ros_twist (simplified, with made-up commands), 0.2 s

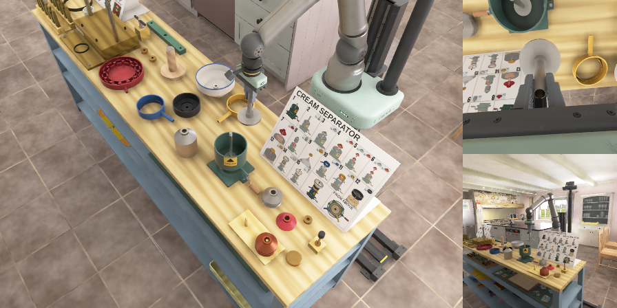R 494 -65 1091, -1 0 -100, -1 -100 0, 17. Base. Camera 1159 660 2049, -38 -47 -80, -78 62 0

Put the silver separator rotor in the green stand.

twist: {linear: {x: 0.182, y: 0.056, z: 0.127}, angular: {x: 0.00, y: 0.03, z: -0.01}}
gripper: {position: 0.000}
cmd_vel: {linear: {x: 0.000, y: 0.000}, angular: {z: 0.00}}
